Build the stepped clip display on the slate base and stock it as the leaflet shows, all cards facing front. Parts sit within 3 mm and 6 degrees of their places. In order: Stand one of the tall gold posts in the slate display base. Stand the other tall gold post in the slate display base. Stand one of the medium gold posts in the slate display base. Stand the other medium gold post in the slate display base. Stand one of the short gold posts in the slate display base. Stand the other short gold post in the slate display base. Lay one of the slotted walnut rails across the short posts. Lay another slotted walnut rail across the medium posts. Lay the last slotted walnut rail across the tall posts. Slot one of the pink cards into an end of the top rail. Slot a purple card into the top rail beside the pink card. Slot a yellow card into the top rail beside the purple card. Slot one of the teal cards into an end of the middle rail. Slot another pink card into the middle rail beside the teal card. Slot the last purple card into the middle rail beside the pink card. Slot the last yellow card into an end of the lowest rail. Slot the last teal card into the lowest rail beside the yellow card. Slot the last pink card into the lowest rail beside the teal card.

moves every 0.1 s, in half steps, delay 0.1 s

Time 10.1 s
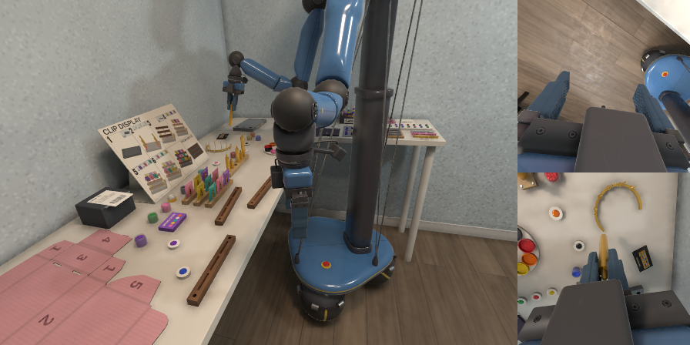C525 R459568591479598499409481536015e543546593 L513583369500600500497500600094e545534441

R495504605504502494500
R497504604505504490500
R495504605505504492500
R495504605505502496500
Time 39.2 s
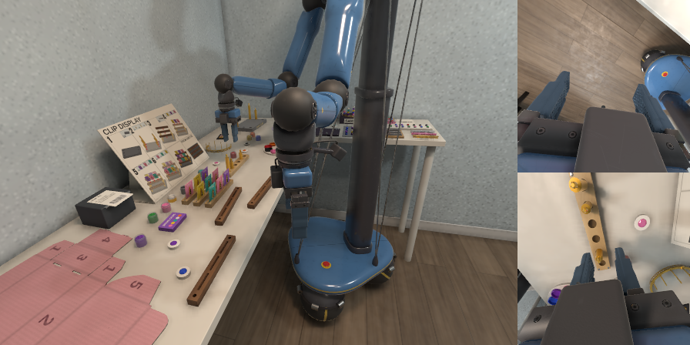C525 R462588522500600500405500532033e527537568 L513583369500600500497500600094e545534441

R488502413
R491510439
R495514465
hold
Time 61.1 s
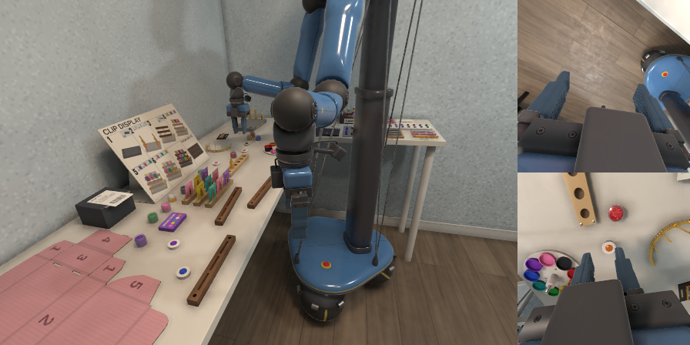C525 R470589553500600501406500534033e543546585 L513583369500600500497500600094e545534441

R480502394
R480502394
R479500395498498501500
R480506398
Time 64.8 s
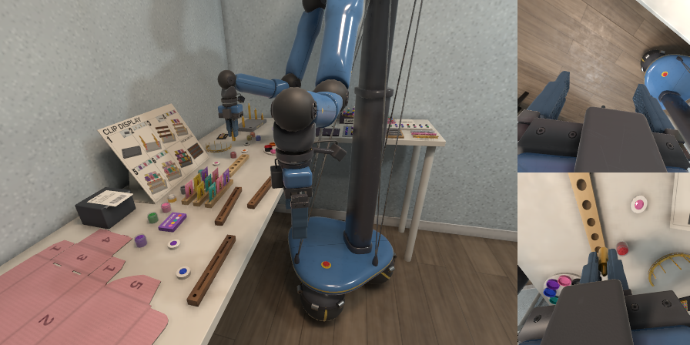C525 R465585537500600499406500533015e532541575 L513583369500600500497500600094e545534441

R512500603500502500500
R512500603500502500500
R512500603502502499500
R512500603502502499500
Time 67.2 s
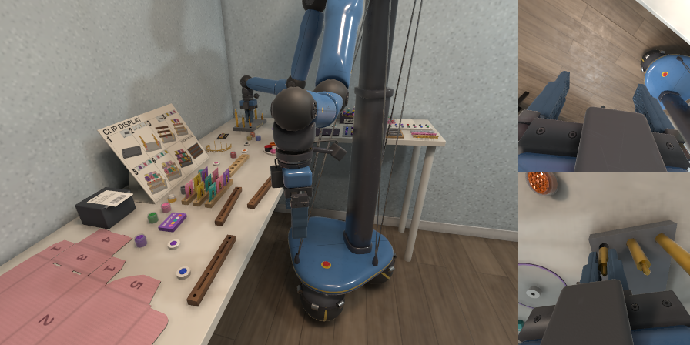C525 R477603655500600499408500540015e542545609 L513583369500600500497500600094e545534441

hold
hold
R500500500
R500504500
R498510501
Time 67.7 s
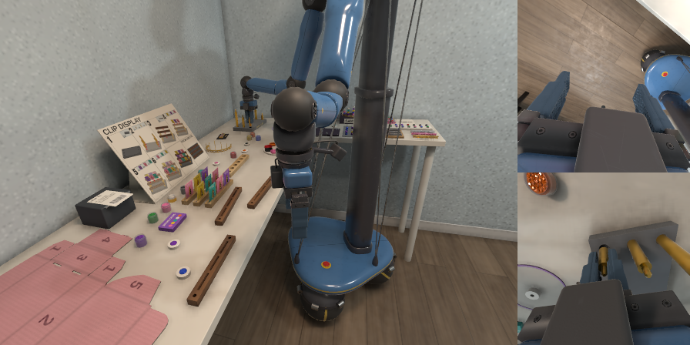C525 R477604655500600500408500540015e542545608 L513583369500600500497500600094e545534441

R498510501
R500510500
R500510500
R500510500
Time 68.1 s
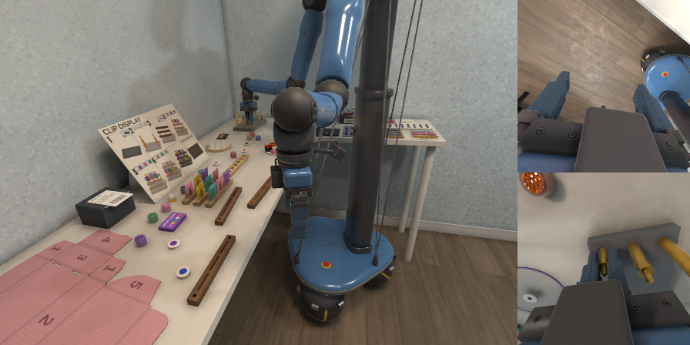C525 R477606655500600500408500540015e542545609 L513583369500600500497500600094e545534441

R500510500
R502512499
hold
R500502500
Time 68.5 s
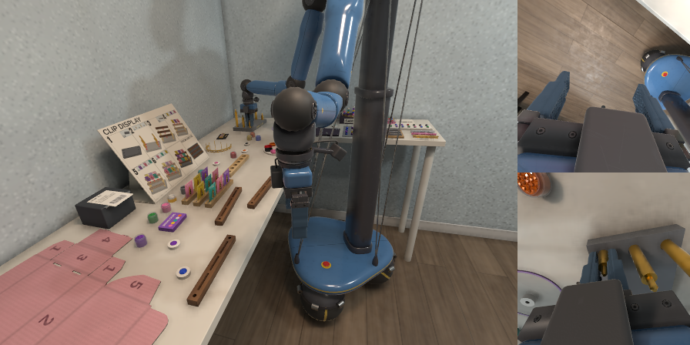C525 R477608655500600500408500540015e542545609 L513583369500600500497500600094e545534441

hold
hold
R500500500500500500512
hold
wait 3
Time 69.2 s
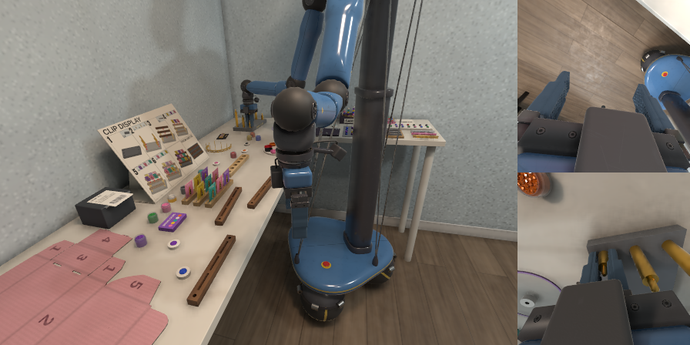C525 R477609655500600500408500540015e542545609 L513583369500600500497500600094e545534441

hold
R500494500
R500472500
R500448500
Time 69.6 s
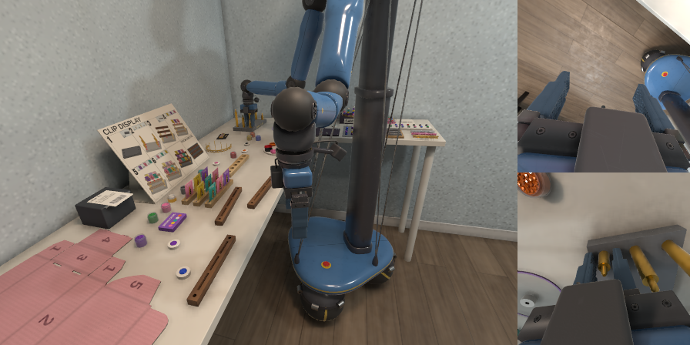C525 R477608655500600500408500540027e542545609 L513583369500600500497500600094e545534441

R500432500
R501424502500500500505
R501424502
R500436500499500498525
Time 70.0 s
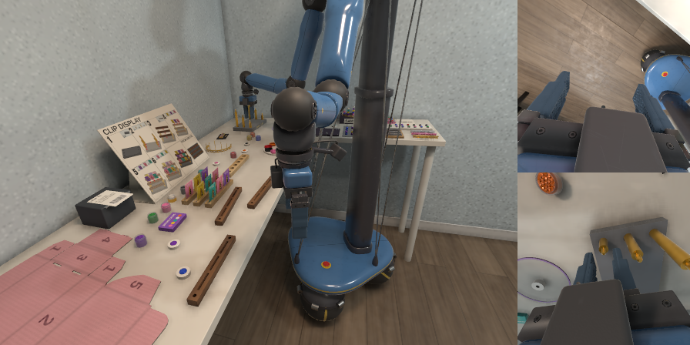C525 R477594655500600500408500540027e542545609 L513583369500600500497500600094e545534441

R500460500
R500480500
R500492500500500500500
hold
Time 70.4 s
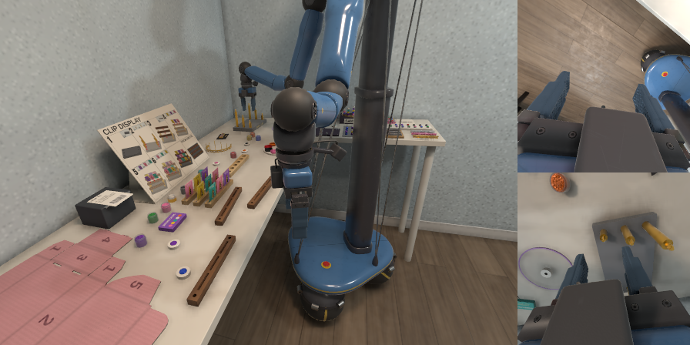C525 R477584655500600500408500540052e540544610 L513583369500600500497500600094e545534441

hold
B500502502
B503509512
B508521529
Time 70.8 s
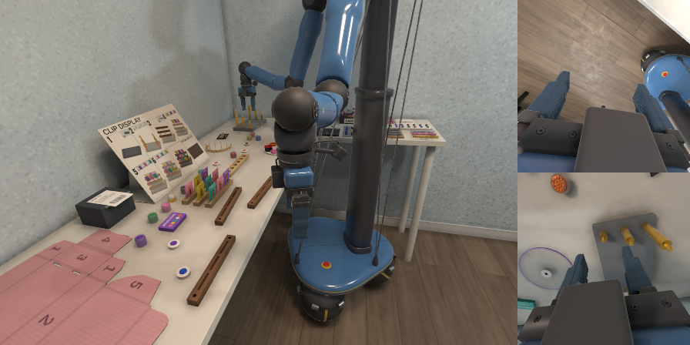C525 R476584654500600500408500539052e540544609 L514583368500600500496500600094e546534441

B512534545
B514543556
B515548562
B515547562
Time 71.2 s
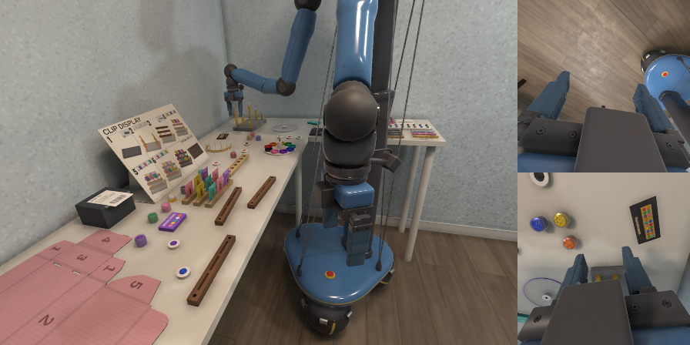C525 R456585621500600499403500526052e528544590 L535583344500600500482500598094e555534424

B513541556
B510532545
B507520529
B503507512
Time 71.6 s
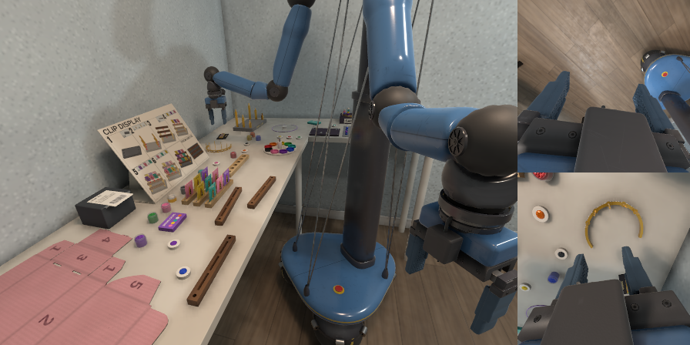C525 R441584581500600501400500510052e515544560 L562584320500600501466499594094e570534401

R497504510
hold
hold
hold
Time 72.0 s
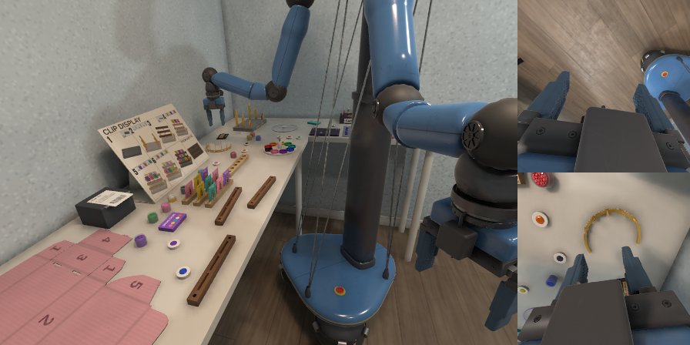C525 R440585581500600500400500509052e514544558 L564582321500600500466500594094e572534399

hold
hold
hold
hold
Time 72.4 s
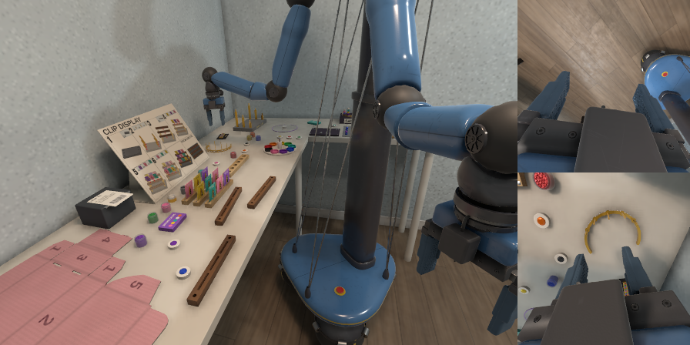C525 R440584580500600500400500509052e514544557 L564583320500600500466500594094e572534399

hold
R497504471
R497506437500502500500
R498508413
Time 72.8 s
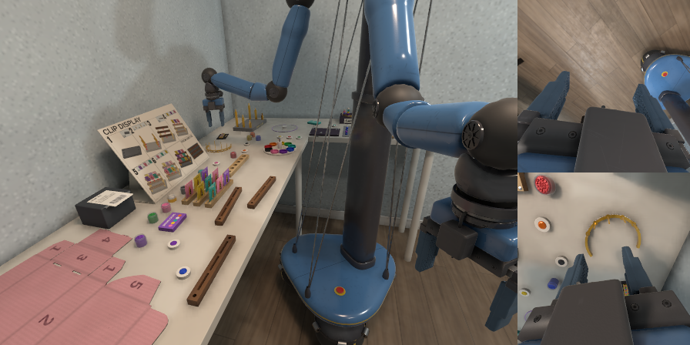C525 R440585576500600500400500509052e514544557 L564583321500600500466500594094e572534399

R499510402500502500500
R500512399
R500512399498502501500
R504512400498504501500
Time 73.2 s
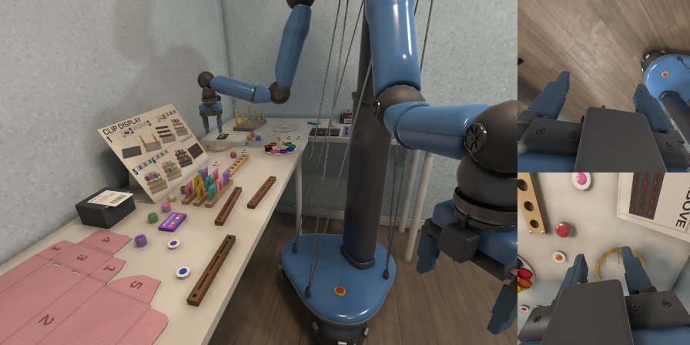C525 R439587554500600500401500511052e517545551 L564583320500600500466500594094e572534399

R506512399
R506510399500502500500
R508508398500502500500
R512504397498502501500
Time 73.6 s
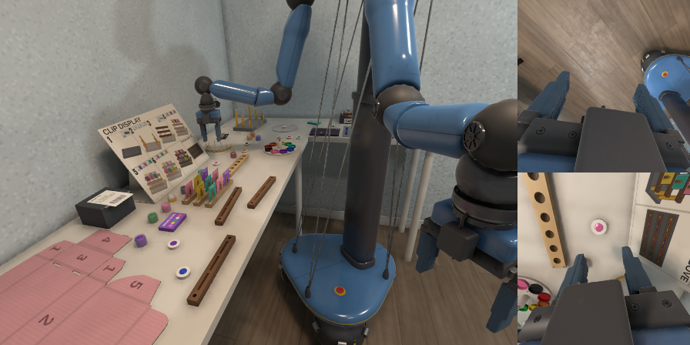C525 R441590532500600501401500513052e518546546 L564583320500600500466500594094e572534399

R515504400497502499500
R516502402497502499500
R515500400498504501500
R519500400
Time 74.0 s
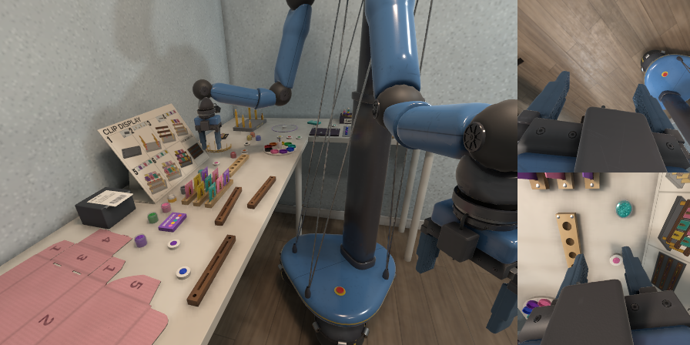C525 R444590510500600500401500515052e517545540 L564583320500600500466500594094e572534399

R521500400500502500500
R524500401
R526500402497502499500
R527500404497504499500
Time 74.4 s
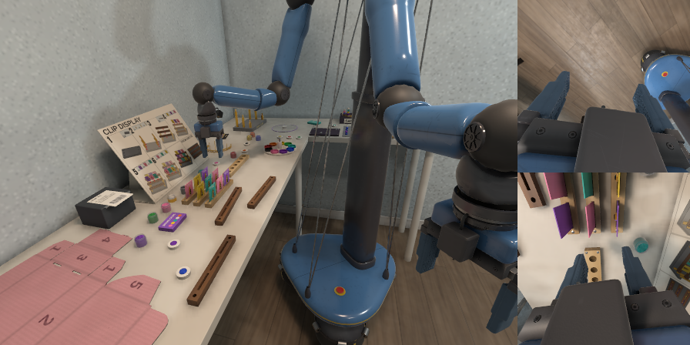C525 R449591487500600501401500517052e515543533 L564583320500600500466500594094e572534399

R530498405
R533498403500502500500
R533500403
R534508405498502501500
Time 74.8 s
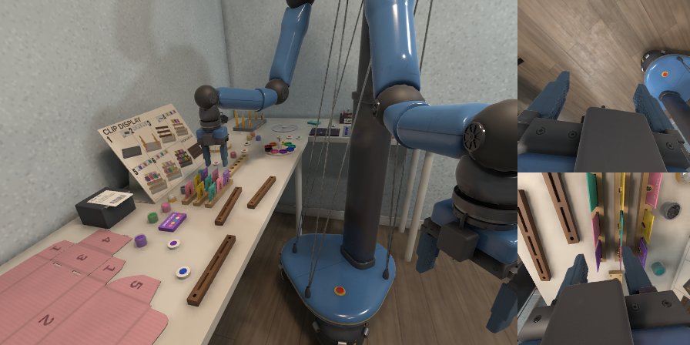C525 R456591466500600501402500519052e513540523 L564583320500600500466500594094e572534399

R534520410
R533538419498502501500
R530550433498504501500
R521548455
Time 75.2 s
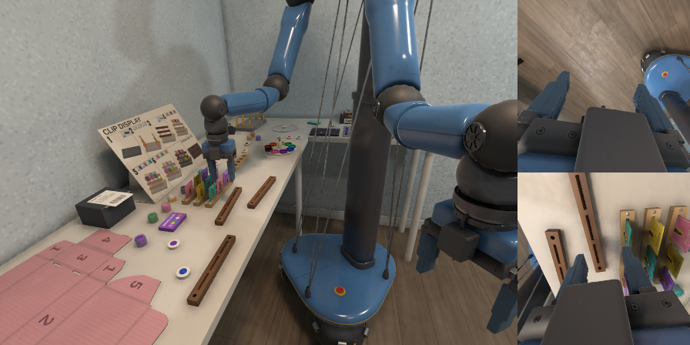C525 R464597446500600500402500521052e512535512 L564583320500600500466500594094e572534399

R511536474
R505520490
hold
hold
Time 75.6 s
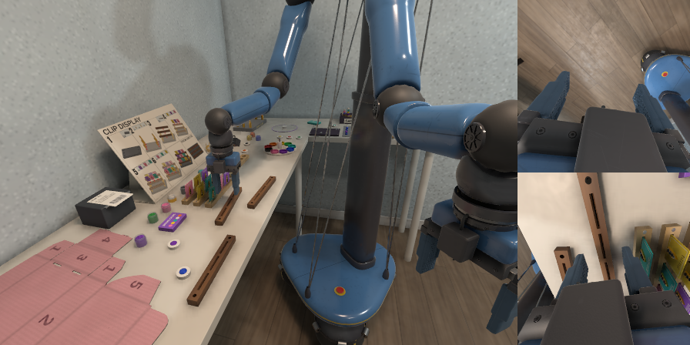C525 R466604441500600500402500521052e511532506 L564583320500600500466500594094e572534399

hold
R502528499500500500491
R502556499502500499485
R502556499
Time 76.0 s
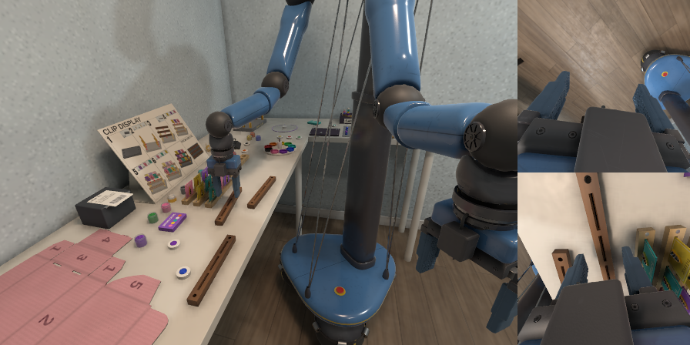C525 R467608441500600500402500521052e511532506 L564583320500600500466500594094e572534399

R499542498
R500524500
hold
hold
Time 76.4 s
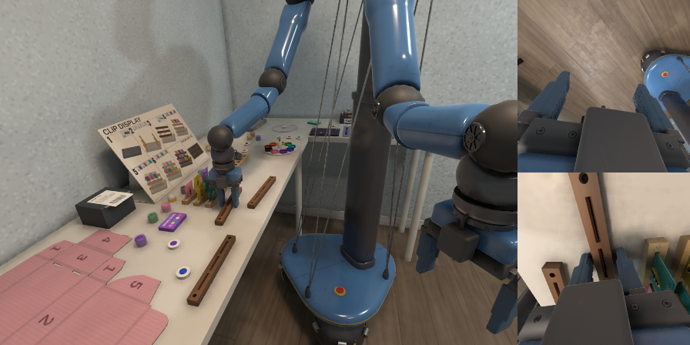C525 R466616441500600501402500521037e509529503 L564583320500600500466500594094e572534399

R501498502498500501475
hold
hold
hold
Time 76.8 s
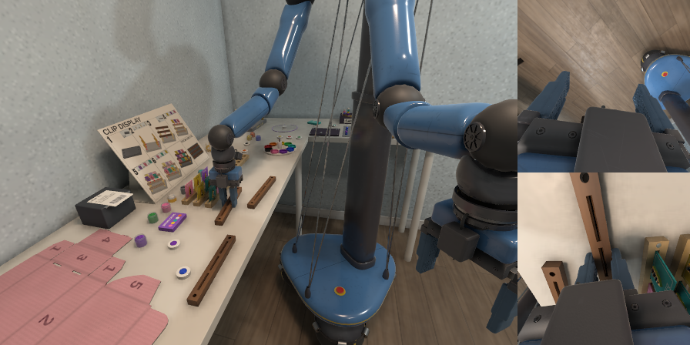C525 R467616441500600500402500521023e509530503 L564583320500600500466500594094e572534399

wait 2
R500470500
R500434500
R501410502
R502404510
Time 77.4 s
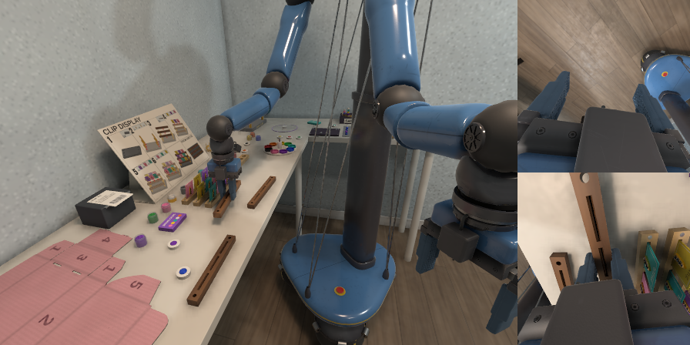C525 R466606441499600499402500521023e511532506 L564583320500600500466500594094e572534399

R505420541
R507442574501502497500
R508468598
R509488606502502499500
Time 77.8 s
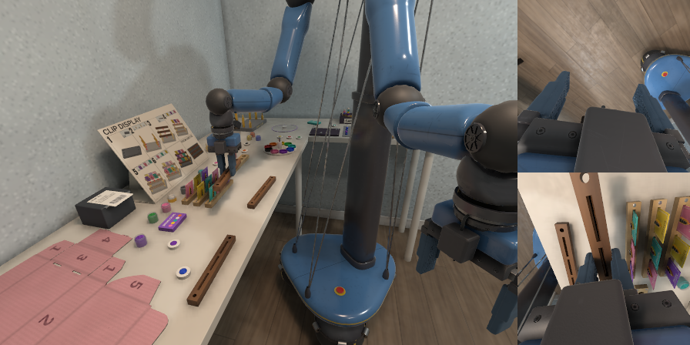C525 R467591452500600499402500522023e515538514 L564583320500600500466500594094e572534399

R510498608502504499500
R510500608
R511500607502502499500
R511500607
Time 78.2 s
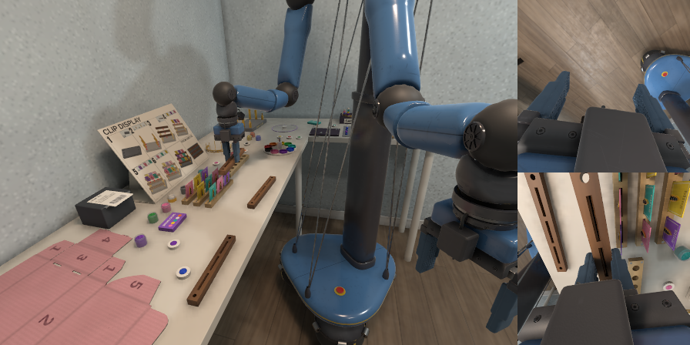C525 R469590476500600499403501524023e523545530 L564583320500600500466500594094e572534399

R510502608501502502500
R510502608501504502500
R510500608502504499500
R509500606
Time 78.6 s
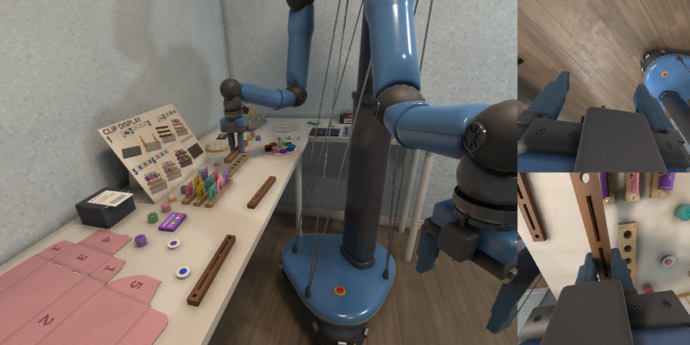C525 R472590499500600499403500526023e534548544 L564583320500600500466500594094e572534399

R511502605502502499500
R511502605
R510500608503504501500
R510500608
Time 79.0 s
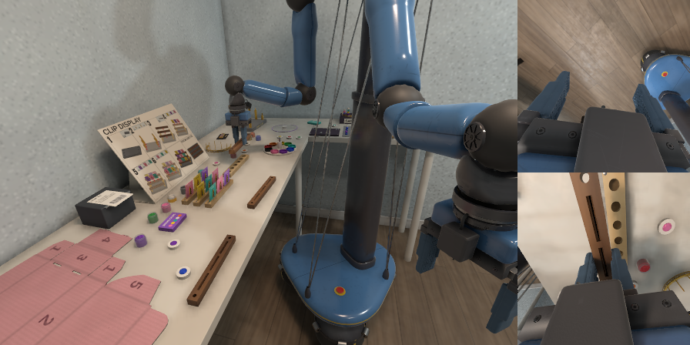C525 R473590523500600499404500528023e545548551 L564583320500600500466500594094e572534399

R509500606500502500500
R509500606500502500500
R510500608502502499500
R510500608504504499500
